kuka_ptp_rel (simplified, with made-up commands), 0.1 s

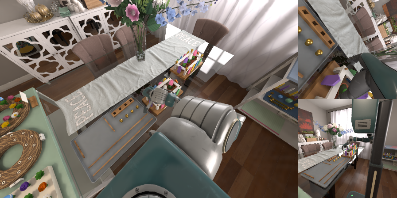R joints -33 41 5 132 8 -65 21, 342 -316 135, 0 -29 -96, 100 3 -1, 96, tips 15 -12 123, 24 106 124, 6 106 125, -9 40 66, -21 39 59. Torso joints 810. Base. Head -46 60. Camera 96 -52 754, 34 -35 -87, -72 -69 0

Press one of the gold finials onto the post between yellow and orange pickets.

PTP_REL {A1 -0.74, A2 2.17, A3 1.66, A4 0.03, A5 3.68, A6 1.56, A7 -1.13}
GRIP(89.1)
SET_thumb({thumb_x 0.0, thumb_y 5.9, thumb_z -0.1})
SET_index({index_x 0.1, index_y -6.0, index_z 0.0})
SET_middle({middle_x -0.7, middle_y -6.1, middle_z -0.4})
